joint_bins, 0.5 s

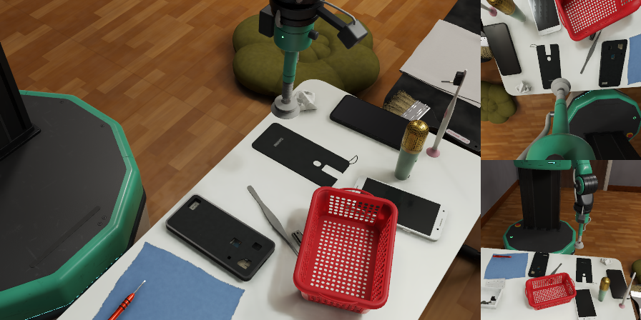R joints -33 52 25 65 0 37 33, 484 274 128, -1 0 -100, 0 -100 0, 40. Torso joints 496. Camera 802 -269 739, -39 52 -76, 80 60 1

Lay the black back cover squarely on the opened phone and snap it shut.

120 199 108 68 128 138 136 255 128
